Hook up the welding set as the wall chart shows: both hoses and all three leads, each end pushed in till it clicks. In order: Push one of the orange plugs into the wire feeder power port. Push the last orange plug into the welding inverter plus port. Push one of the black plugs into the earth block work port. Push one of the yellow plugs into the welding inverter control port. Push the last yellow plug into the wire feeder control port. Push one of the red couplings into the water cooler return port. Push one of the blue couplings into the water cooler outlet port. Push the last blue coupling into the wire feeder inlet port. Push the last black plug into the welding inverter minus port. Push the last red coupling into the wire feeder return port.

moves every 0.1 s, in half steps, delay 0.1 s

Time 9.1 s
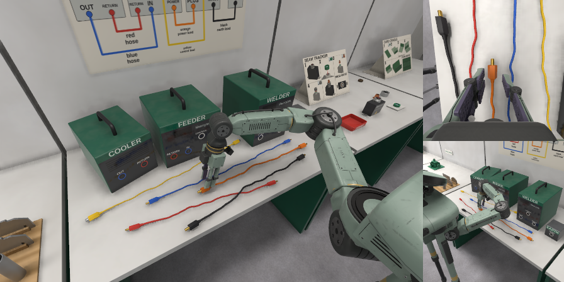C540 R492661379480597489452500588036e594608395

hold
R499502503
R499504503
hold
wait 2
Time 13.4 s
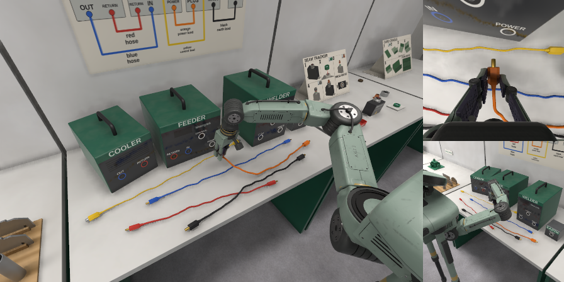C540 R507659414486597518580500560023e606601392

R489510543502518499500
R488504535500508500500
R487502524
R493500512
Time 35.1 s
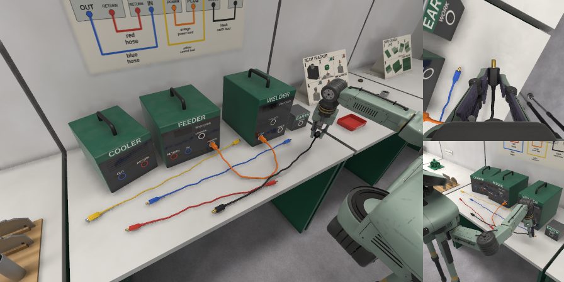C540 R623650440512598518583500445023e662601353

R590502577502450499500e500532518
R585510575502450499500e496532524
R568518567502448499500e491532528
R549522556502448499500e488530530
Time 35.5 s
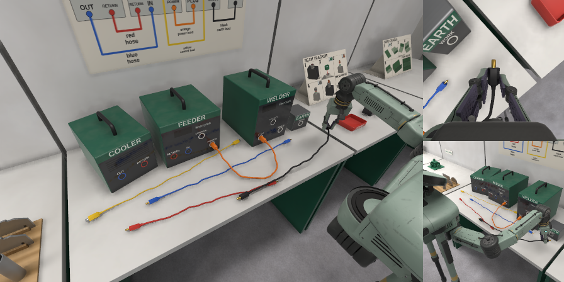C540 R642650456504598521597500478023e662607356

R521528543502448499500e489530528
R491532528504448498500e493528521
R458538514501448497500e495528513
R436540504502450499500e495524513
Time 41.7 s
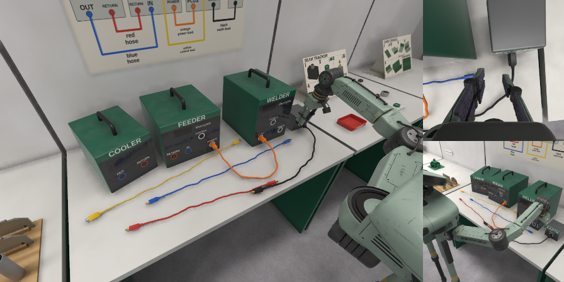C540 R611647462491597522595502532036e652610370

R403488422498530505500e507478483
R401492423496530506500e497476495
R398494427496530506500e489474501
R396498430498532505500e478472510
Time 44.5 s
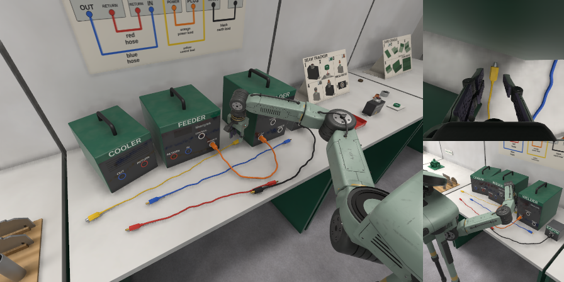C540 R528664449505596527570515431039e607609394

R497532504
R499526503
R499516503
R498510501
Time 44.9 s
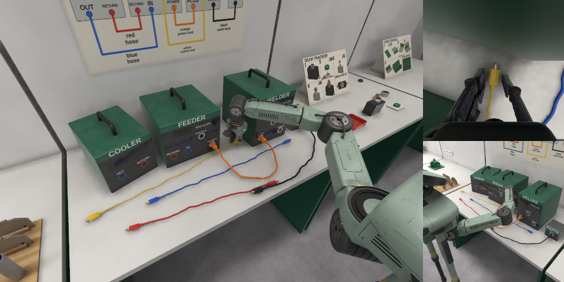C540 R527671450505596527570516430034e606612395

hold
hold
R500500500500500500466
hold
hold
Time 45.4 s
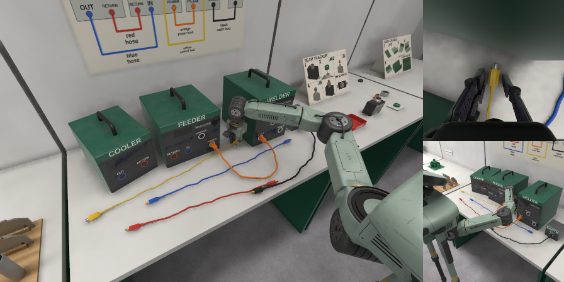C540 R527671450505596527570516430034e606612395

hold
hold
hold
hold
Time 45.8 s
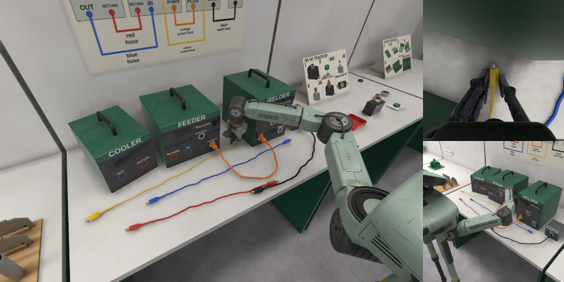C540 R527671450505596527570516430020e606612395

R500502500
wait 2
R499484498
R500464496500498500500
R503446483500490500500
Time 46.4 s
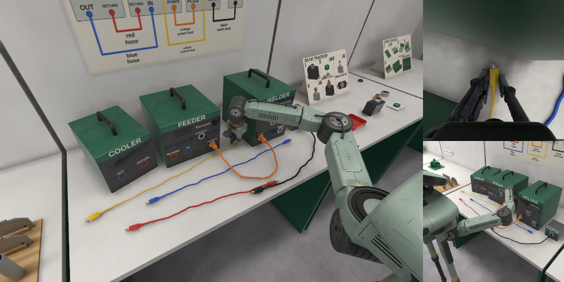C540 R527670450505596527570516430019e606612395

R510442464498480496500e523464487
R516444441497468495500e540462481
R526446425496456495500e558468477
R540454425496450495500e569480473
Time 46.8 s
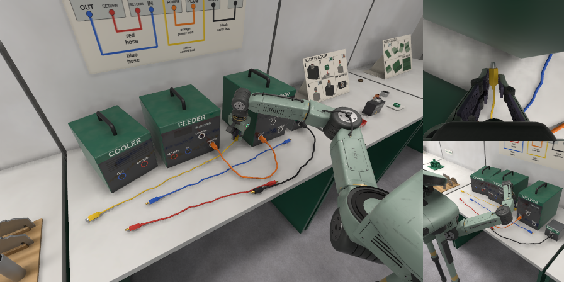C540 R529659443503596527579514441018e611605392

R552460433495448494500e574488469
R563468446497450493500e576496468
R570472457497450495500e578504465
R579476475497450495500e579512462
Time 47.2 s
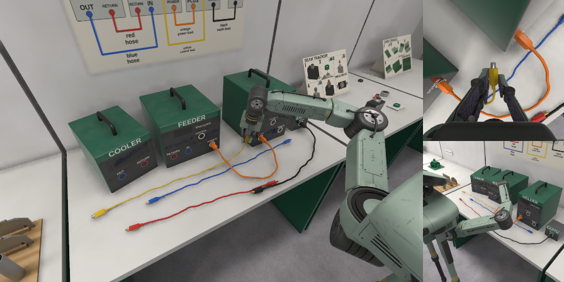C540 R539650429497597526596510473018e626602386

R588482493497448493500e576518459
R596486511497448493500e571526459
R602488527499450494500e567530459
R605490543501452493500e556530464
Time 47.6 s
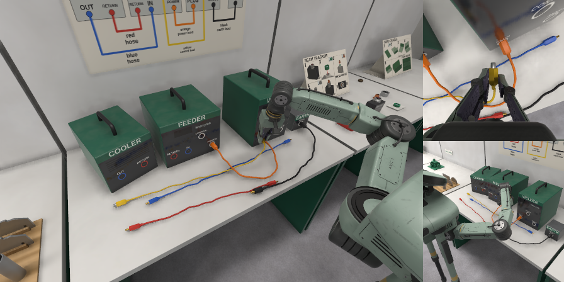C540 R557646426492597522599506510018e643606377

R603492553503452492500e543526470
R579496553502462495500e524518484
R554498552502472495500
R521498543502484495500
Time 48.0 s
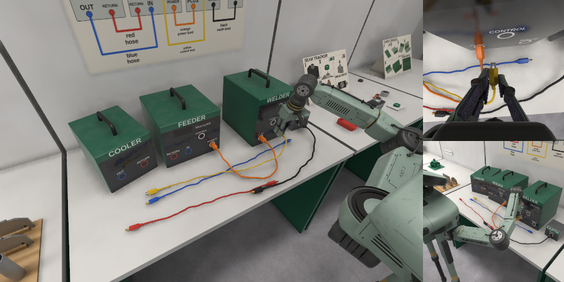C540 R577644436488597520591502542018e652612371

R501498535
R491500527502498499500
R488500521
R493500512
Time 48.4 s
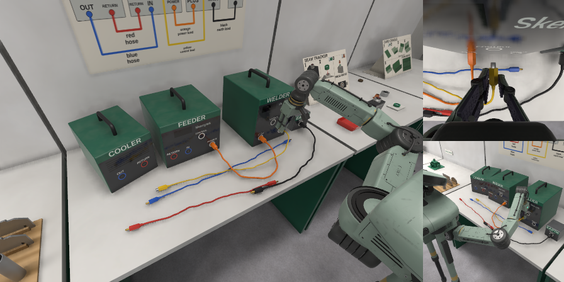C540 R579644444489597520588500548018e649612374

hold
hold
hold
hold
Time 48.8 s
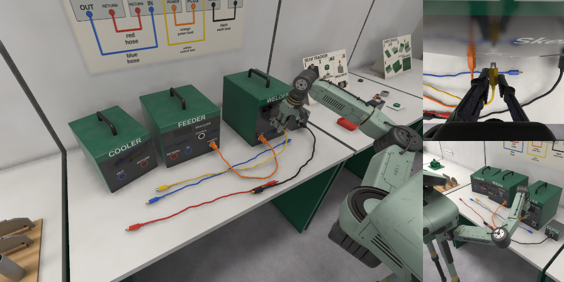C540 R578644445489597520587500548018e648612375

R498500501
R497496504
R497494508
R497494508
R495498509
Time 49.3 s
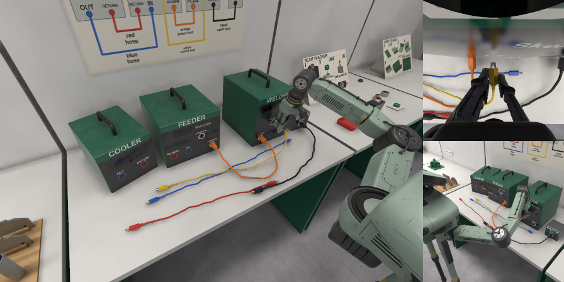C540 R578643446489597520588500548018e647612375

R494500510
R494500512
R494500512
R494498512
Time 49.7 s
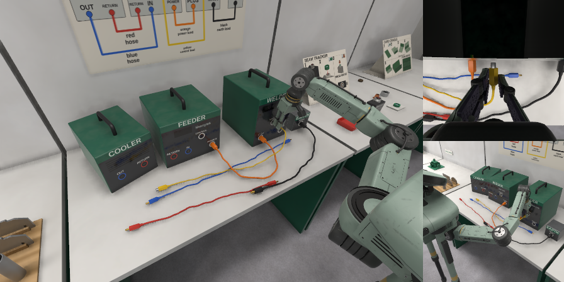C540 R577643448489597520587500548018e645612377

R494500510e491490504
R494498510e493492503
R494500510
R493500512
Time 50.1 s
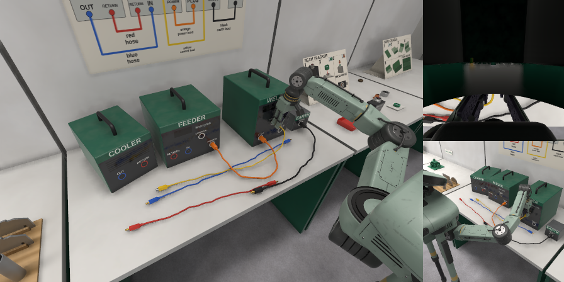C540 R576643450490598519587500548018e643611378

R493500512
R493500512
R493500512
R493500512
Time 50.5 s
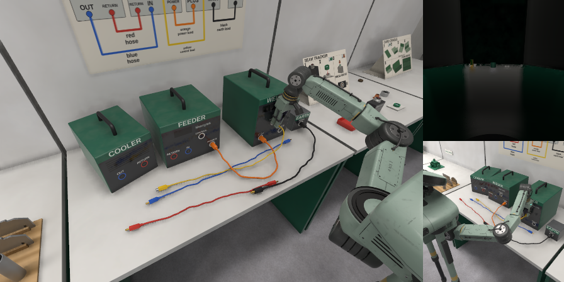C540 R575643451490598519587500548018e642611379

R500500500500500500500
R500500500503500501500
hold
R498500501
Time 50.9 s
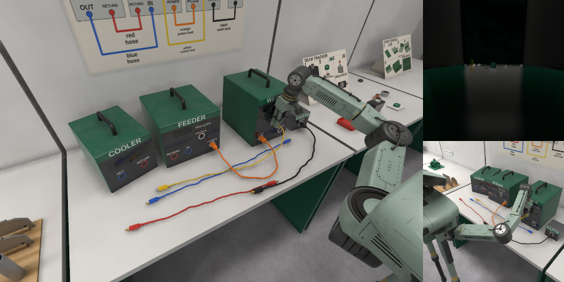C540 R575643451490598519588500548018e642611379

hold
hold
R500498500503500501500
R501498497
hold
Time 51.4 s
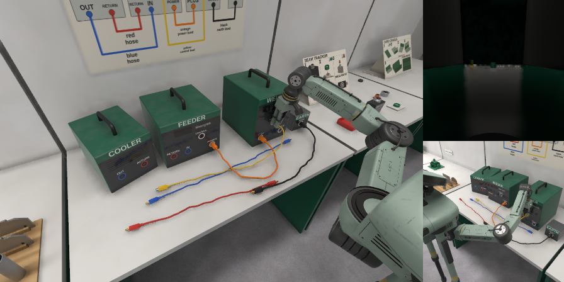C540 R575643451489597520588500548018e643611379

hold
R501498497498500501518
hold
R499500498500500500500
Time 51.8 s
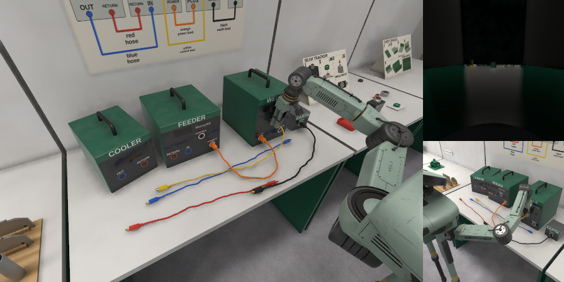C540 R575643451489597520588500548021e643611378

R500502500
hold
hold
R500496500
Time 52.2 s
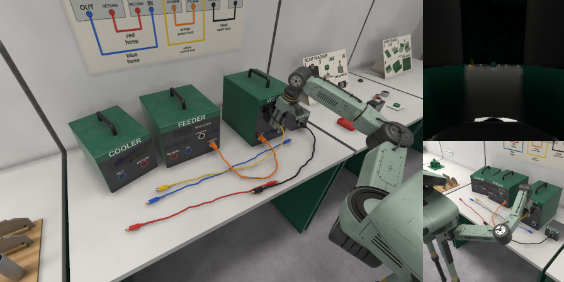C540 R575643451489597520588500548036e643611378

R502478495
R502458490
R497442479500494500500
R483438470500486500500e495468494
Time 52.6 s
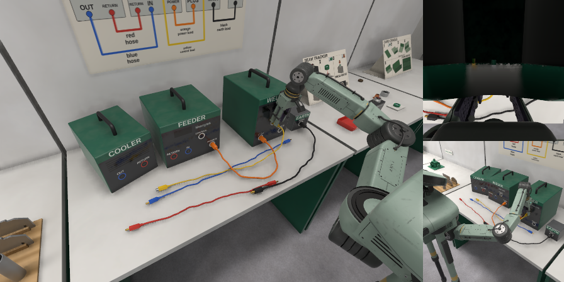C540 R576637449489597520587500548036e643610378

R456454455500472500500e492476497
R432480442500460500500e485492510
R413500435500452500500e478508519
R404512435498446501500e470514525
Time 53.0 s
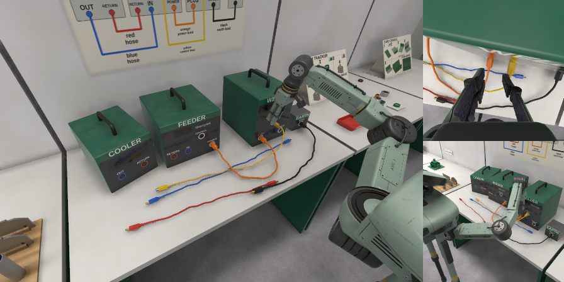C540 R565629439485597518574499567036e641605378

R402522438498446501500e465518528
R400528439498444501500e457520532
R404532444498446501500e452524534
R403536447498446501500e448526534
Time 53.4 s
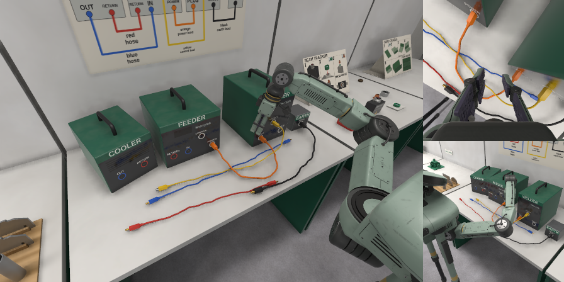C540 R542635425479597509538500592036e631610385

R400542448500446500500e439528536
R401546450501448502500e436528533
R401550450499446503500e431530531
R404552453498446501500e425532529
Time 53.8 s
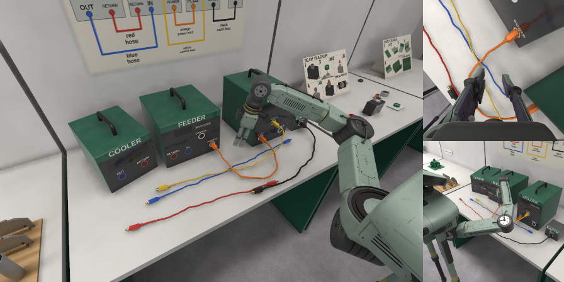C540 R524643415477597501504500600036e621614391

R402558454500448500500e417532526
R401558455501450502500e415530521
R409550459501462502500e421526516
R422540462501474502500e429520510
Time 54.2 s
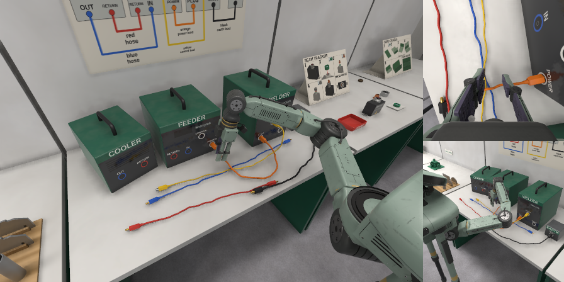C540 R503655406479597492467501594036e604620397

R444524471501488502500e452510505
R462514481
R483504493500500500500
hold
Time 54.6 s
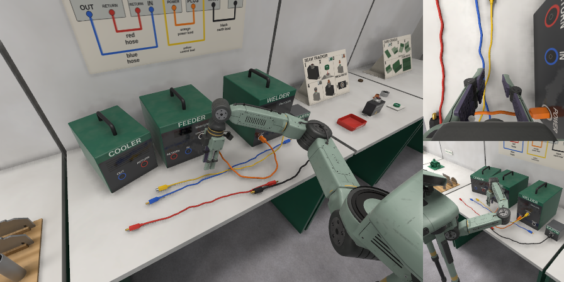C540 R492660400479597490459500591036e592623398

hold
hold
hold
B500502500
B500506500
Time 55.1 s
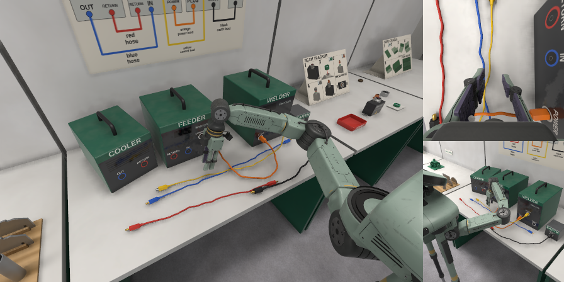C540 R492660400479597490459500591036e592623398

B500513500
B501520500
B501527500
B501532500
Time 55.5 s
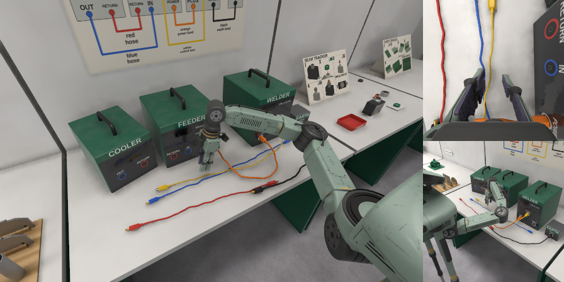C540 R486659398479597490459500591036e587623396

B501536500
B502539501
B502541501
B501542500
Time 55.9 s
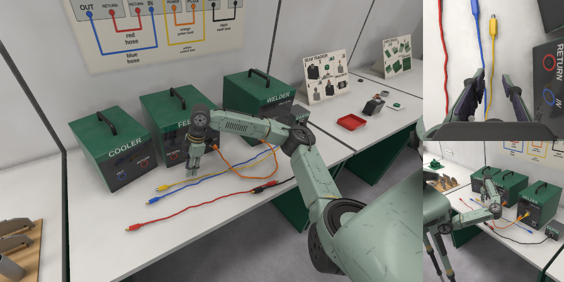C540 R472659391479597490459500591036e574623389

B501540500
B501538500
B502534500
B501530500
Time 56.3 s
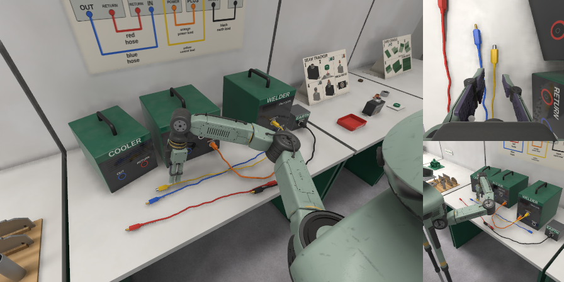C540 R457660383479597490459500591036e559623382

B501525500
B500518500
B500511500
hold
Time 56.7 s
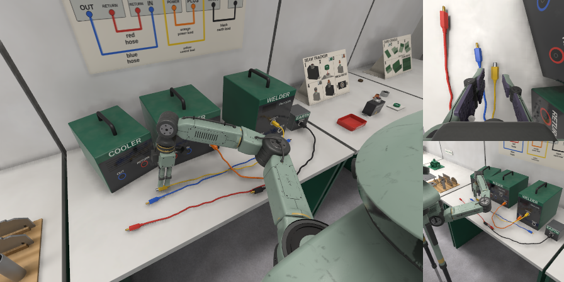C540 R448660379479597490459500591036e549623377

hold
B500500500
R504502503
R504506505
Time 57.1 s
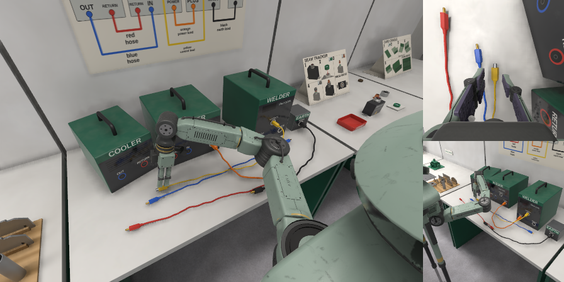C540 R448660379479597490459500591036e548623376

R507516505
R507524505
R504532505
R501536502
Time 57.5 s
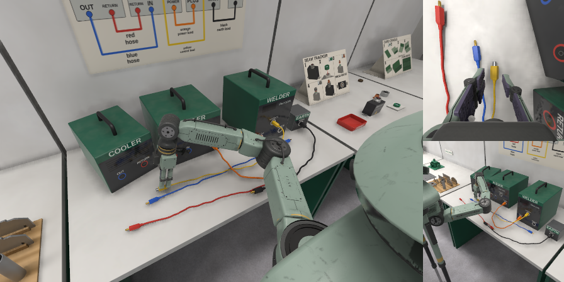C540 R449663380479597490459500591036e549625376

R500534500
R500528500
R500518500
R500512500
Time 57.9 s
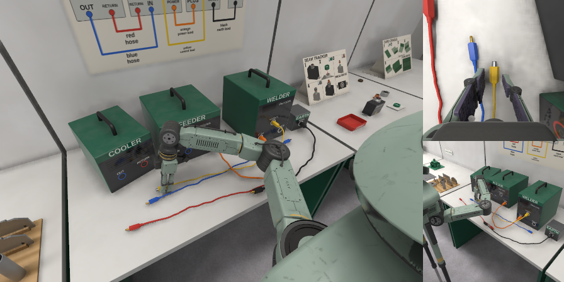C540 R449670380479597490459501591036e550629376

hold
hold
R500500500500500500464
hold
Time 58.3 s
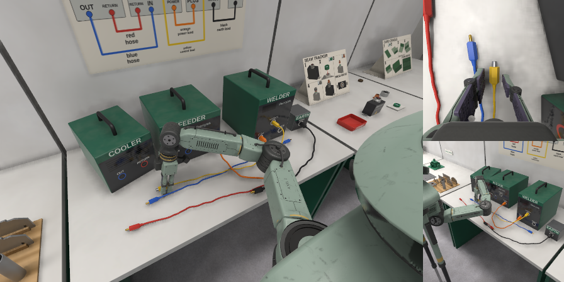C540 R449671380479597490459500591036e550630376

hold
hold
hold
hold
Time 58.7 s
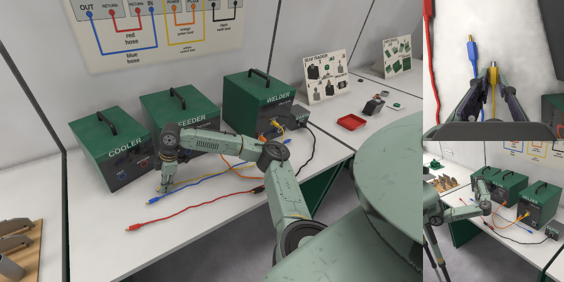C540 R449671380479597490459500591020e550630376

hold
hold
R500480500e502480499
R504458503500504500500
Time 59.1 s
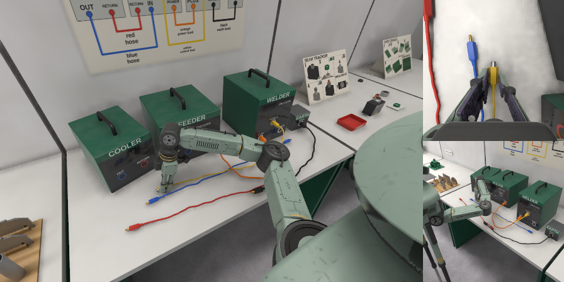C540 R449671380479597490459501591020e550630376

R518442509500514500500
R530438517500526500500
R546444527500540500500
R556454533500550500500
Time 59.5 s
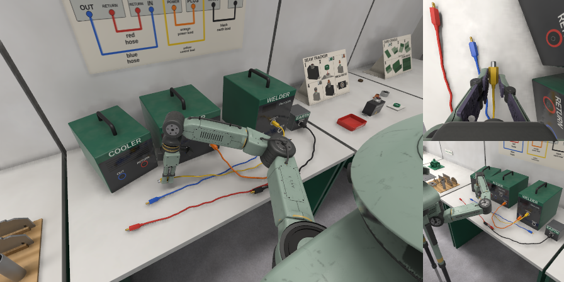C540 R454659382478597494472500596020e553624376

R560464538500552500500e559470489
R560468538500552500500e558470488
R562472537500554500500e553474486
R562478537500554500500e550480485
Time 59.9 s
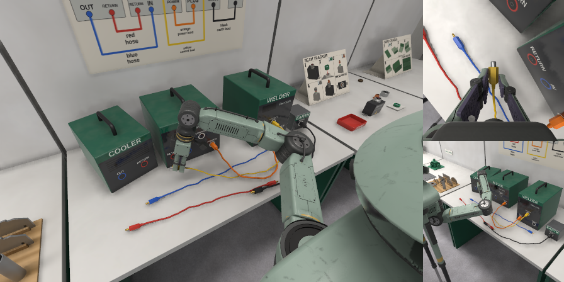C540 R467651390477597502510500599020e565618374

R560480538500552500500e545476483
R560482538500554500500
R558484539499554498500
R559484540499554498500
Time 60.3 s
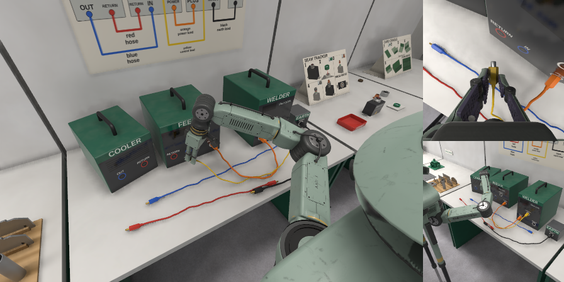C540 R479647398479597511548500588020e575613370

R558486543500552500500
R556488542500550500500e530480483
R548490546502546499500
R535492545502540499500
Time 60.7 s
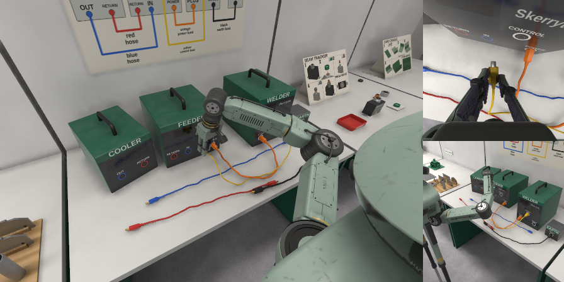C540 R491644406485597518577501564020e582610366

R516494543499528498500
R498496538499514498500
R488498530
R487500524
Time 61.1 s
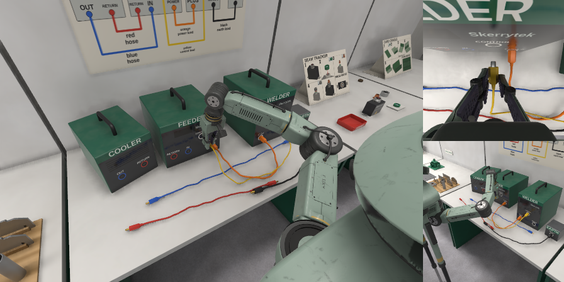C540 R494643415489597519587500550020e581608367

hold
R497500504501500502500
R500500500
hold
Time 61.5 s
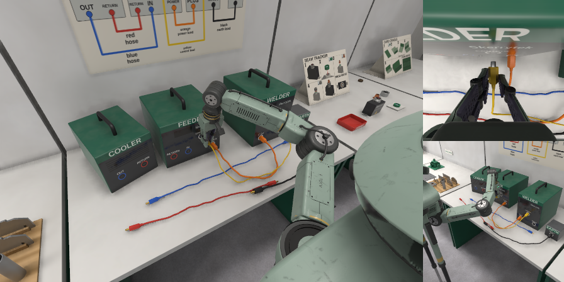C540 R493643418488597520587500550020e578608368

hold
R497500504
R495502507
R494502510e488492503
R494500510
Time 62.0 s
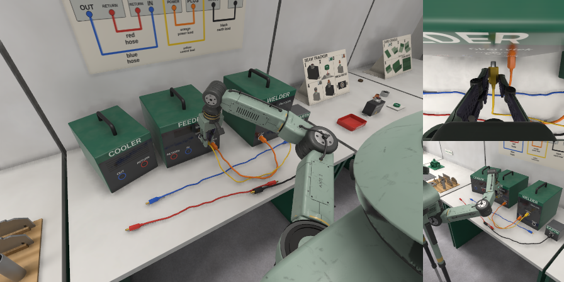C540 R492643418488597520587500550020e578608368

R494498510500500500500
R494500510
R494500512
R494500510
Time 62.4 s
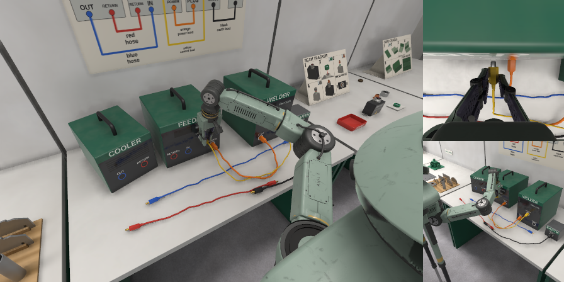C540 R491643420489597520587500550020e575608368

R494500510
R494500512
R493500512
R493500512
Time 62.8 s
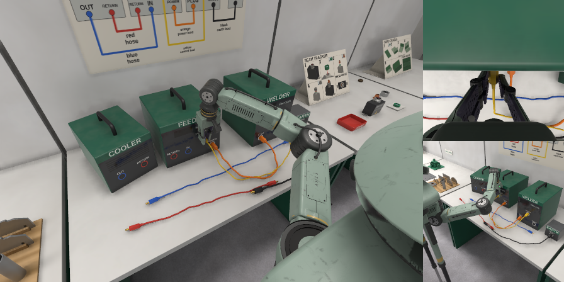C540 R490643422489597519587500550020e573608369

R493502512
R492502515
R493502512
R500502500500500500500
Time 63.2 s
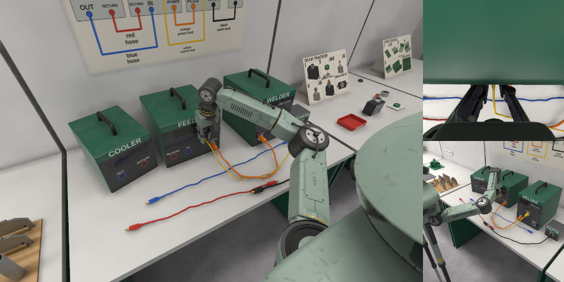C540 R489643424489598519587500550020e572608370

R500502500503500501500
hold
hold
hold
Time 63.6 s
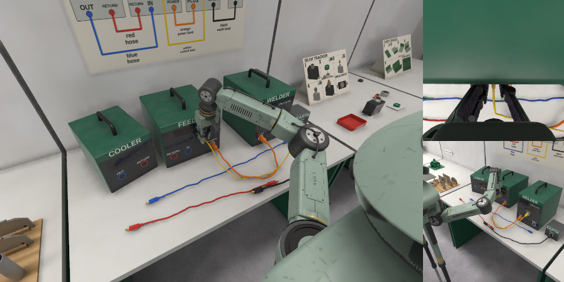C540 R489643423489597520587500550020e572608370

hold
R500500500
R501500497
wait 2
R501500497500500500516
hold
